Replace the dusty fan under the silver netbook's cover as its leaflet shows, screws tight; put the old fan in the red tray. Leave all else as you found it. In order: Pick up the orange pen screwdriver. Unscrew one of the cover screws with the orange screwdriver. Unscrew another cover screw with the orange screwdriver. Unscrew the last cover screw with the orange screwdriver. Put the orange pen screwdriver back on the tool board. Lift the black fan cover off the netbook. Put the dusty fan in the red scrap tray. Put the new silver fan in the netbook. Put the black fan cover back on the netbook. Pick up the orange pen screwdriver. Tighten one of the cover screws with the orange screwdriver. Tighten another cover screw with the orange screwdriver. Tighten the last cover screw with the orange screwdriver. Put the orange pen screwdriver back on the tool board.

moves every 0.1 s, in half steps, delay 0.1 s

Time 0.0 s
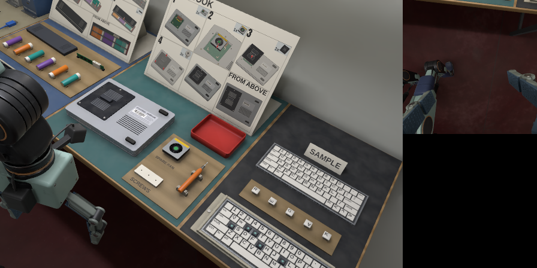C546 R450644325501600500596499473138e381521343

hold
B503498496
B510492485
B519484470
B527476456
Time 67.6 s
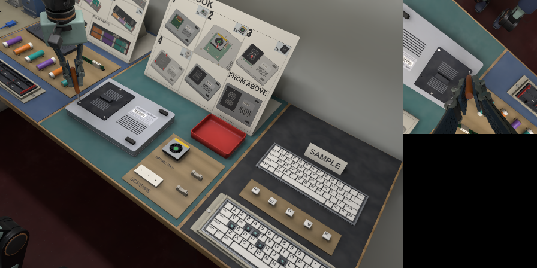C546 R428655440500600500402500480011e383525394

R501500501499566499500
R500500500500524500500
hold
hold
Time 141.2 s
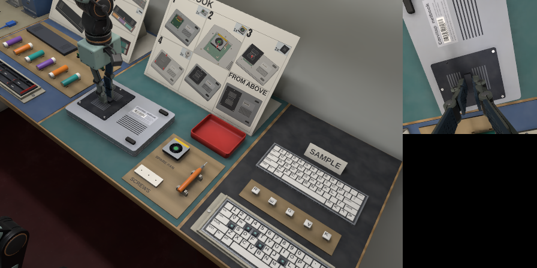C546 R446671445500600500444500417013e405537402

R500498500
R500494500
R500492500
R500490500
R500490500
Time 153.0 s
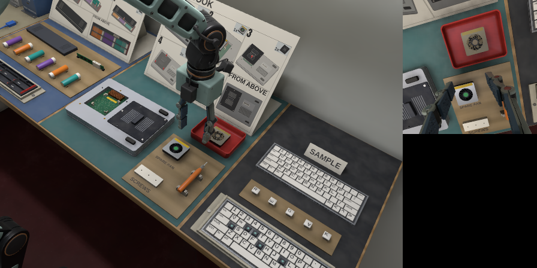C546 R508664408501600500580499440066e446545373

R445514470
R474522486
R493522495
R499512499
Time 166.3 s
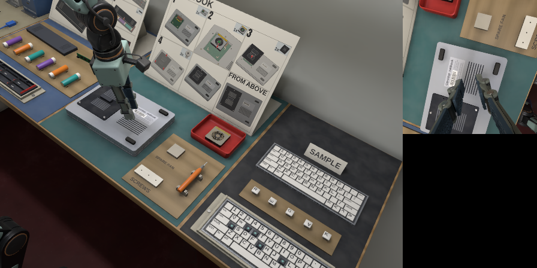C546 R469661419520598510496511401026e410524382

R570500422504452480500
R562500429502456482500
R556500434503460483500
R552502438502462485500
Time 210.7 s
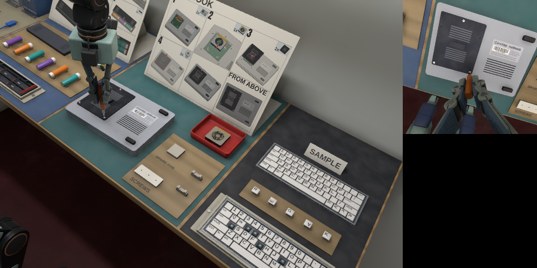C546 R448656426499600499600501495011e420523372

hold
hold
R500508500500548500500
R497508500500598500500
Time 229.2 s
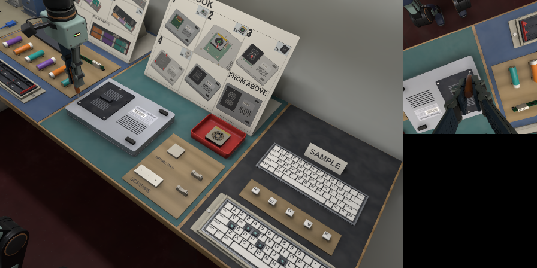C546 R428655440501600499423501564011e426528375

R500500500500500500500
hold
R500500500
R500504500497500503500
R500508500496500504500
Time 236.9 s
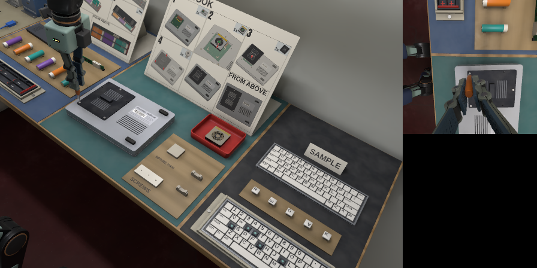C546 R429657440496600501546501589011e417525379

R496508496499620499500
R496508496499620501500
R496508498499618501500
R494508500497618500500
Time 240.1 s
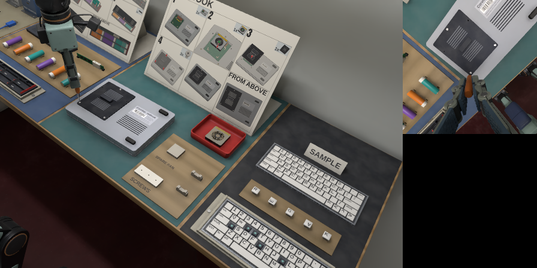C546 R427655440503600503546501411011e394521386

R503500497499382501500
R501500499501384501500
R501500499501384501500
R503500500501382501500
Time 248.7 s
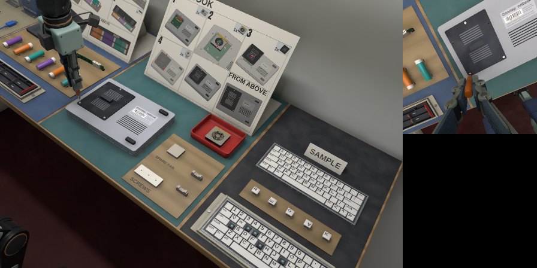C546 R427657439503600504560501420011e396522386

R499506501499610499500
R500506503499608499500
R500506503499608499500
R500506503501608499500e461518528
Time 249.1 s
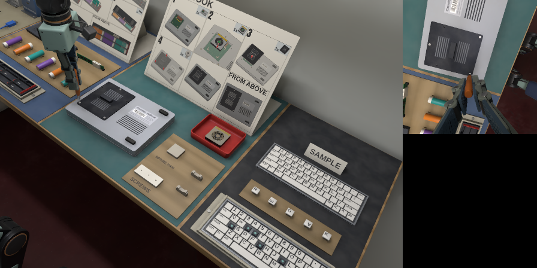C546 R427657440505600500482500402011e388523391

R501506501500610497500
R501506501499610499500
R503506503499610499500
R503506503500608497500
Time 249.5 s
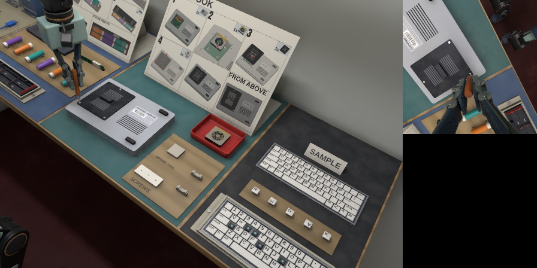C546 R428657440503600496416500446011e380527397

R501506501500602497500
R501506501500564497500
hold
R500506500500504500500
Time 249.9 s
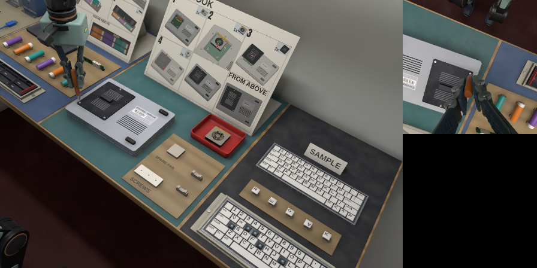C546 R428657440501600495400501501011e375531401

hold
hold
R500496500
R500486500500492500500
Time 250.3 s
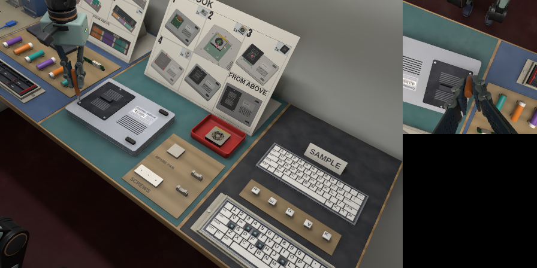C546 R428657440501600495400501502011e375531401

R503476503500454500500
R507476505500412500500
R511484509500392500500
R512494508500390500500
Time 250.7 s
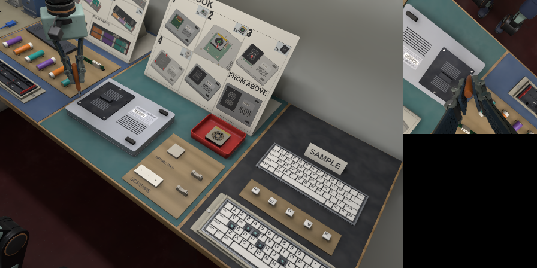C546 R429653441503600496409501458011e377528397

R514500509501390501500
R517500509501390501500
R519500509501388501500
R518500511501390501500
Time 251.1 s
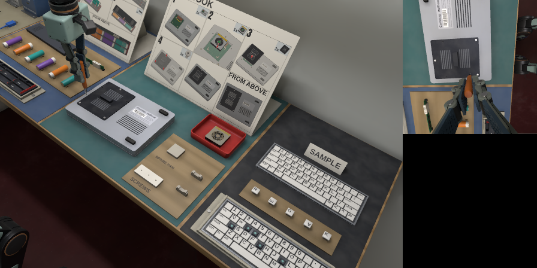C546 R432652443505600499462501408011e385525393

R521500511501388501500
R521500511501390501500
R522500512501390501500
R525500512500388500500
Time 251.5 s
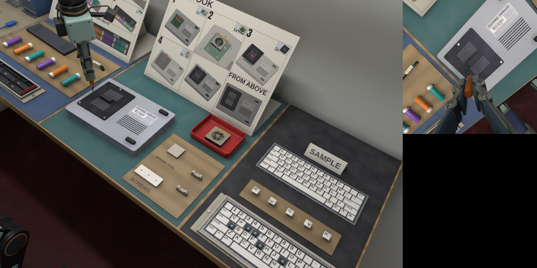C546 R437652446503600504552502415011e395524390

R526500514500388500500
R524500514501390501500
R525500515501388501500
R525500515501388501500
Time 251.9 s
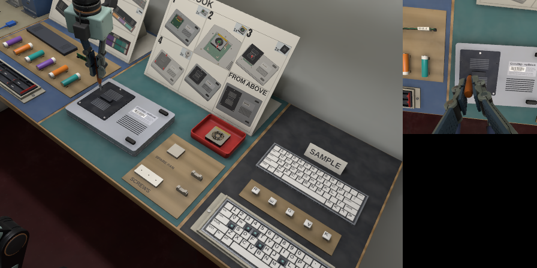C546 R442652449499600505599502483011e406526388

R525500515500390500500
R525500515501390499500e540522502
R523500516501388501500e538524503
R522500515501388501500e541526503
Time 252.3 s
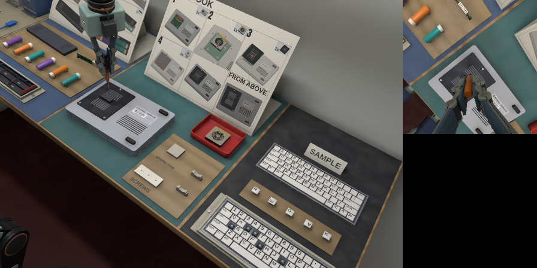C546 R448652452496600503578502563011e417530387

R522500515500390500500e541524500
R518500513501388499500e538526500
R515500513501390501500e534526501
R512502513501390501500
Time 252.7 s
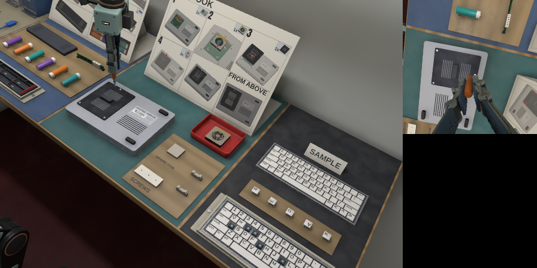C546 R452652455495600498505502600011e426536388

R512506513501388501500
R511512509500398500500
R505514506501436499500
R501512501501478499500
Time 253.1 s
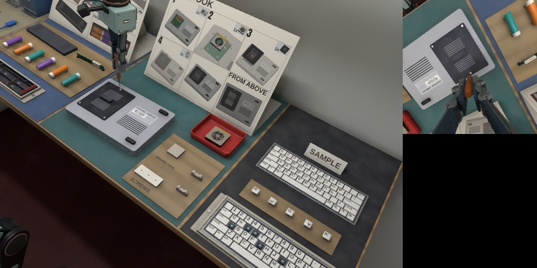C546 R454654458497600495434502575011e432541388

R499506499
hold
hold
hold
R500504503499500501500
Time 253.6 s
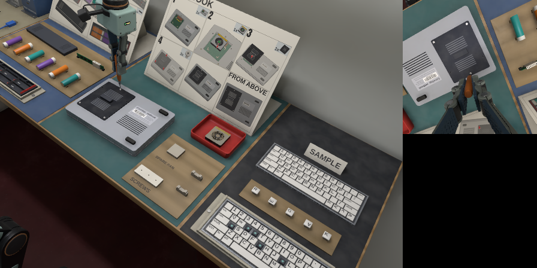C546 R454655457498600495430502572011e433542388

R500506503
R500510500
R499510499
R500508500
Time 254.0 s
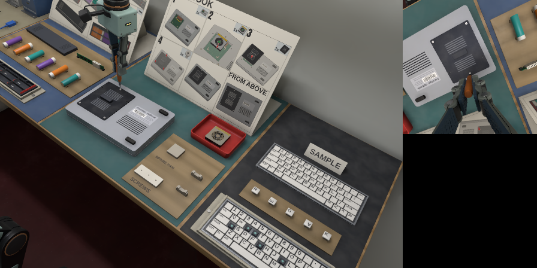C546 R454656458497600495430502572011e433543389

hold
hold
R500508497500550500500
R502508496500600500500
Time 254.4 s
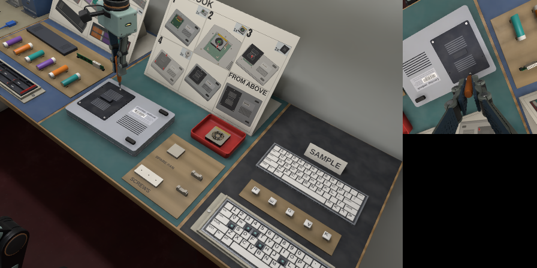C546 R454656458497600495430502572011e433543389

R500508497500618500500
R500508497499618499500
R499508496499618499500
R499508496499620499500
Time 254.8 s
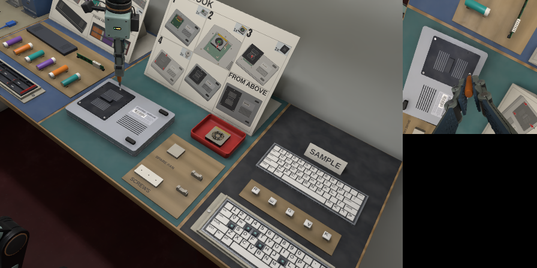C546 R455656457494600499503501600011e429540390

R497508497497620500500
R497508497497618500500
R496508498497620500500
R496508498497620500500
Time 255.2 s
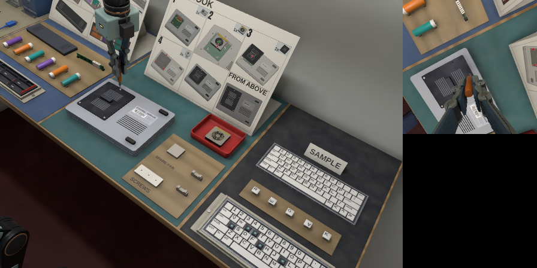C546 R455656457496600504580501560011e422536391

R496508498497620500500
R496508498499618501500
R494508500499620501500e452500528
R494508500497620500500
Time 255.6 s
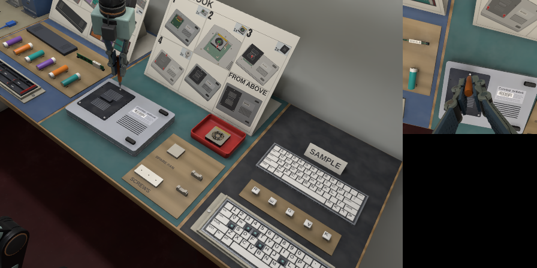C546 R454656456500600506597501475011e414534395

R496508501497620500500
R496508501500618500500
R496508501500620500500
R496508504499620499500
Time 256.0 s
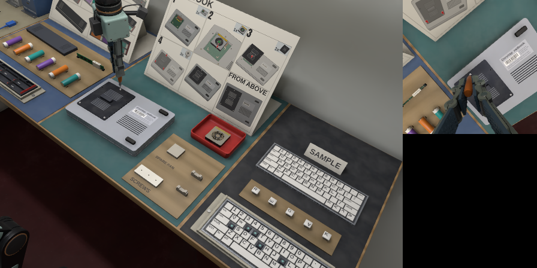C546 R454656457504600504542501409011e404535401

R498508504500618500500
R498508504500618500500
R498508504500620500500
R501508504499620499500
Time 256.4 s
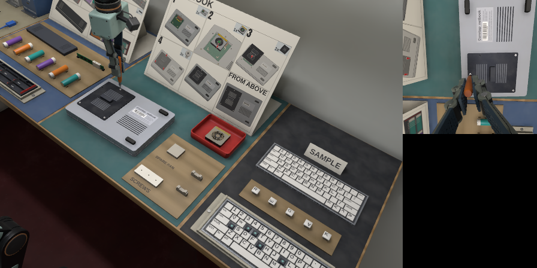C546 R454656457505600499455501411011e396540408

R501508504500620497500
R503508503500620497500
R503508503500620497500
R503506500500610497500e481530523
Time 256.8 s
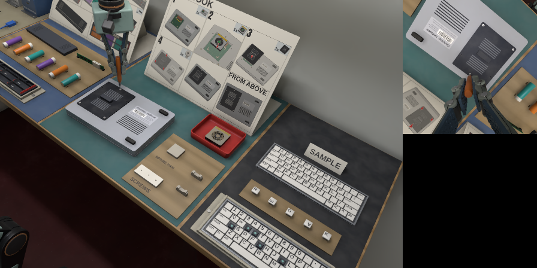C546 R454657458502600494402501480011e391546414

R503498500500568497500
R500488500500518497500
R500488500500456500500
R497494500501408501500
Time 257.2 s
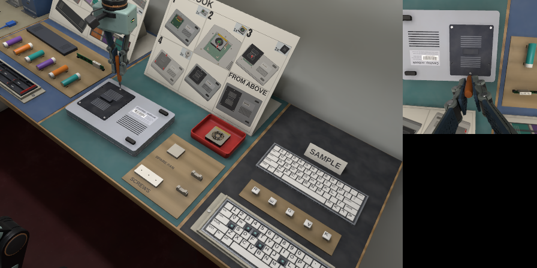C546 R454656458500600494405502530011e388549416

R499500499501386501500
R497500500501382501500
R497500497500384500500
R497500497500382500500
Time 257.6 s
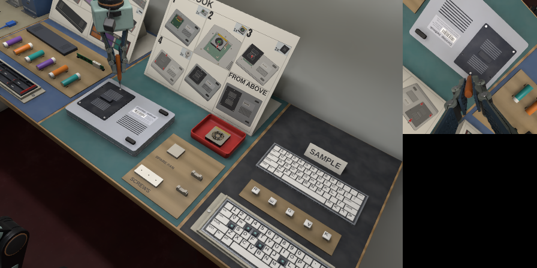C546 R454655458503600496411501454011e392543412

R497498497501384501500
R500498497500382503500
R500500497500382503500
R500502497501384501500
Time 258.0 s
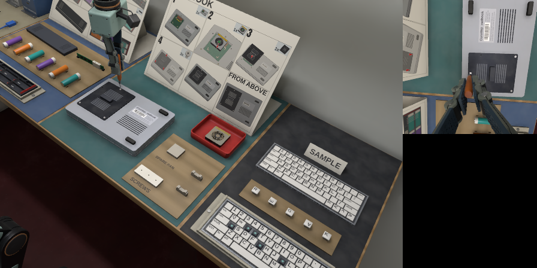C546 R453655457505600500481501402011e397537405

R500500497501382501500
R501500499501382501500
R503500497500384503500e538496479
R503500497501382501500
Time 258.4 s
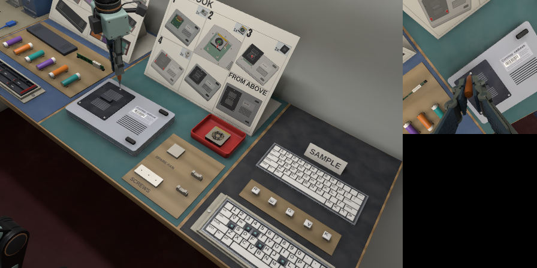C546 R453655457503600504564501424011e406534399

R501500499501382501500
R503500500501384501500
R503500500501382501500
R503500500501384501500
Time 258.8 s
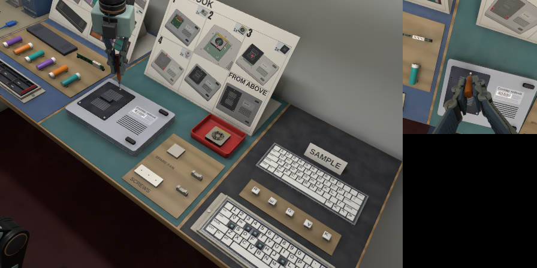C546 R454655456498600505600502502011e415534394

R503500503501384501500
R503502503500384500500
R501502501500382500500
R500500503501382501500
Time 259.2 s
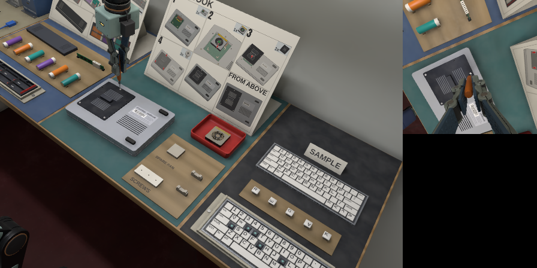C546 R455655457495600501561502579011e424537391

R500500503501382501500
R500500503501382501500
R500500503501382501500
R500500503501390501500
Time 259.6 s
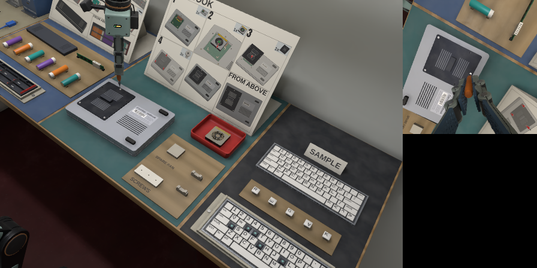C546 R454655457495600497476502597011e430541390

R499502501501432501500
hold
hold
R500500500500500500500
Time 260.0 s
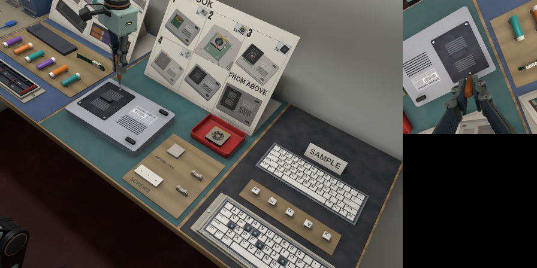C546 R454655458497600495430501572011e433543388

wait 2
R500502500
R500506500
R499510499
R499510499500508500500
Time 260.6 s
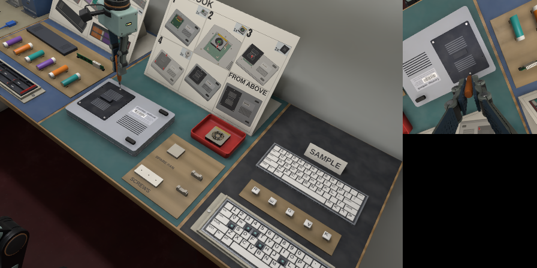C546 R455656458497600495430501572011e433543389

R500508500500550500500
R501508499499594499500
R500508497499614499500
R500508497499618499500e468484510
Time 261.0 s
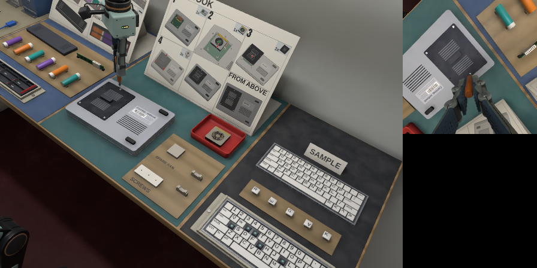C546 R455657457495600497461501592011e432542389

R499508496499618499500e466484513
R497508497499618499500e466484513
R497508497497620500500
R497508497497620500500
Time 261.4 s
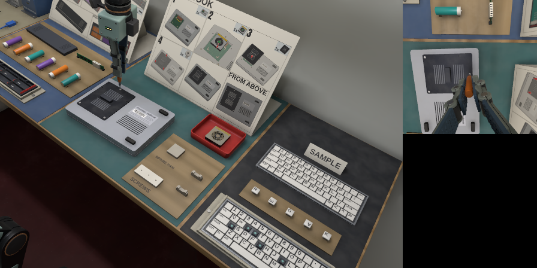C546 R455657457495600501536501593011e425538391

R496508498497618500500
R496508498497620500500
R496508498497620500500
R496508498499618499500
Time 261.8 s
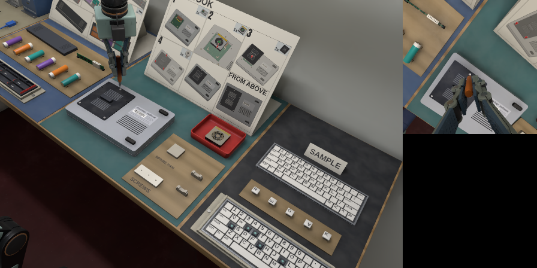C546 R454657457498600505595501530011e417535394

R494508500500618500500
R496508501499618501500
R496508501499620501500
R494508503500620500500
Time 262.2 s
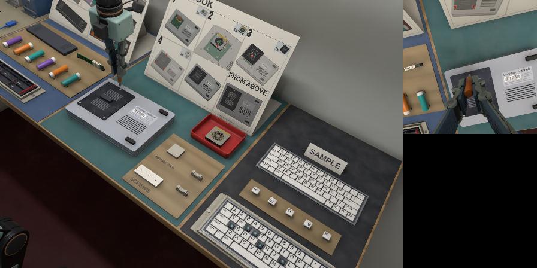C546 R454657456503600505583501445011e408534399

R497508503500620500500
R498508504500618500500e456524538
R498508504499620499500
R498508504499620499500
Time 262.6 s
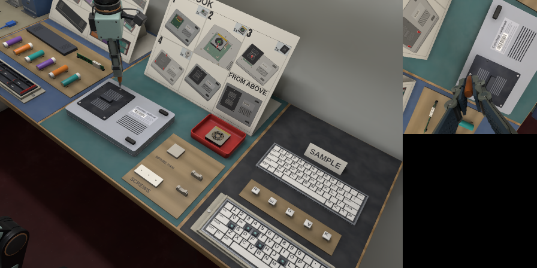C546 R454657457505600501498501400011e398537405

R500508503500620497500
R500508503501620499500
R503508503500618497500
R503508503499618499500
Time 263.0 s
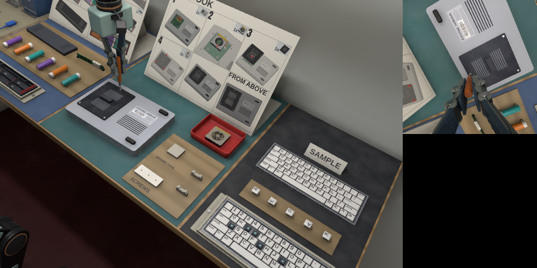C546 R454657457504600496420501440011e392543412

R504508502499620499500
R503506500500612497500
R500498500500570497500
R500488500500516497500
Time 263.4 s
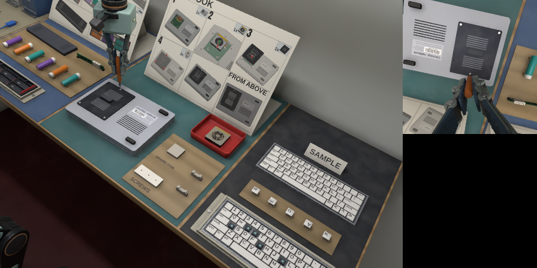C546 R454657458499600494402501522011e389550417

R500486500500454500500
R499494499500408500500
R497500500500388500500e508476482
R497500500501382501500
